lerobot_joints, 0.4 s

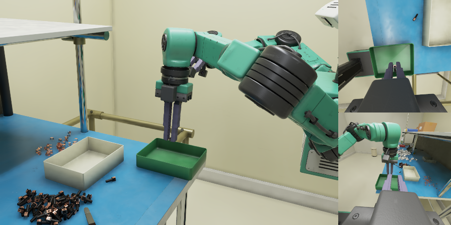R joints 128 46 -127 99 12 46 91, 459 43 206, 1 96 -28, 100 -1 0, 16. L joints -38 129 60 111 120 -92 142, 436 210 79, 2 4 -100, 100 -1 2, 8. Torso joints 513. Camera 157 877 398, 37 -87 -33, -91 -40 3
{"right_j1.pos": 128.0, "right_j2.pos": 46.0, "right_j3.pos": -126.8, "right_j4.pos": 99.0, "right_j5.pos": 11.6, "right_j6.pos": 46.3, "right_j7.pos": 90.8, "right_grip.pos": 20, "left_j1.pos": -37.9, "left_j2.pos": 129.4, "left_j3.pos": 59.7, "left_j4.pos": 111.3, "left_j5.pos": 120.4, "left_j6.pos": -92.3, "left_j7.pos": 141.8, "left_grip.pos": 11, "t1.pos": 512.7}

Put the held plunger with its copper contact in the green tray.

{"right_j1.pos": 128.2, "right_j2.pos": 48.3, "right_j3.pos": -127.2, "right_j4.pos": 98.1, "right_j5.pos": 9.8, "right_j6.pos": 49.3, "right_j7.pos": 91.4, "right_grip.pos": 20, "left_j1.pos": -39.8, "left_j2.pos": 128.7, "left_j3.pos": 57.0, "left_j4.pos": 113.7, "left_j5.pos": 117.7, "left_j6.pos": -89.7, "left_j7.pos": 142.2, "left_grip.pos": 7, "t1.pos": 511.7}
